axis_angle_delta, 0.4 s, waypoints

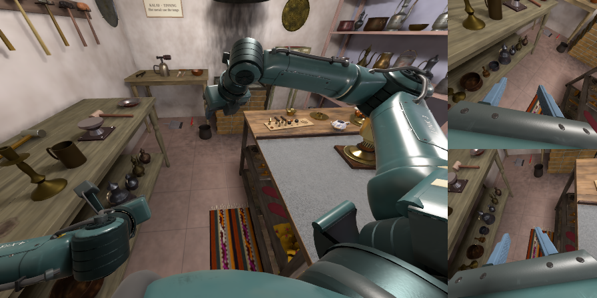R 511 -220 348, 66 0 -75, 0 -100 0, 51. L 422 92 181, 79 6 -61, 8 -100 1, 63. Base. Head -27 38. Camera 106 -38 551, 70 -36 -62, -45 -89 0

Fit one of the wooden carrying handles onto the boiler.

right position: 0.1 0.0 -0.1; rotation: -0.32 -0.46 -0.83 0.5
left position: 0.0 -0.1 0.0; rotation: -0.37 0.02 0.93 0.4
base: 10.3 4.3 -12.1
head: 0.1 0.0
